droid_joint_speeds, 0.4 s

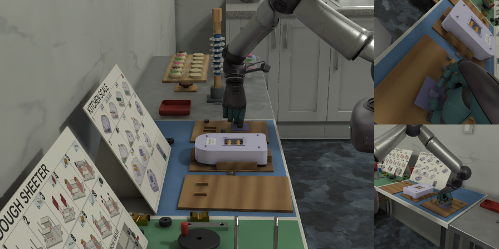R joints -2 56 -35 83 -128 -81 23, 515 -92 16, 3 -9 -100, -30 95 -9, 11, tips 17 28 107, 18 66 107, 6 44 74, -10 40 66, -21 39 59. Torso joints 637. Base. Camera 60 1636 641, 33 -89 -33, -94 -34 -2

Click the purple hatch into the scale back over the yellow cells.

[0.00, 0.02, 0.01, 0.00, 0.01, 0.01, -0.01, 0.88, 0.000, 0.000, 0.000, 0.000, 0.000, 0.000, 0.000, 0.000, 0.000, 0.000, 0.000, 0.000, 0.000, 0.000, 0.000, 0.000, 0.000, 0.000, 0.000]
